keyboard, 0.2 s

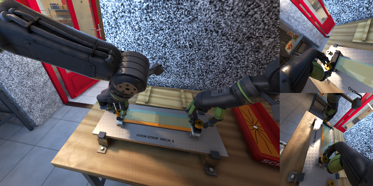R 193 295 237, 1 100 1, -86 0 52, 20, tips 14 29 124, 24 65 126, 6 64 125, -10 40 65, -21 39 59. L -75 295 285, 0 100 -1, 66 0 -75, 21, tips 15 -28 124, 24 -64 126, 6 -63 125, -10 -41 66, -21 -39 60. Base. Camera 429, 0 59 80, 100 0 0

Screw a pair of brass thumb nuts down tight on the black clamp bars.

R> e19 x17 thumb 1 13 -5 index -1 -7 -2 middle -1 -6 -2 ring 0 0 -1 little 0 0 -1 L> e20 x18 thumb 1 -16 -6 index -1 8 -3 middle 0 8 -3 ring 0 0 -2 little 1 0 -2
